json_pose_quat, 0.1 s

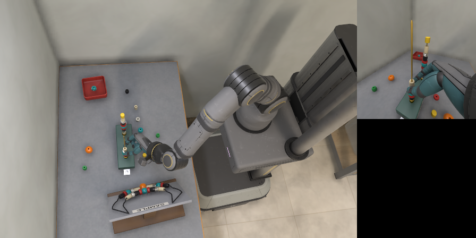R 540 45 863, 67 0 -74, 0 -100 0, 8, tips 13 25 105, 13 53 106, 6 38 53. Base. Camera 570 431 1959, -19 -38 -90, -97 22 11
{"arm": {"position": [0.540, 0.045, 0.863], "rotation": [0.000, 0.934, 0.001, 0.358], "gripper": 0.008, "thumb": [0.013, 0.025, 0.105], "index": [0.013, 0.053, 0.106], "middle": [0.006, 0.038, 0.053]}, "base": [0.000, 0.000, 0.000]}

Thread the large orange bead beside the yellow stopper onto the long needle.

{"arm": {"position": [0.511, 0.044, 0.869], "gripper": 0.023, "thumb": [0.013, 0.014, 0.105], "index": [0.013, 0.065, 0.106], "middle": [0.006, 0.038, 0.057]}}
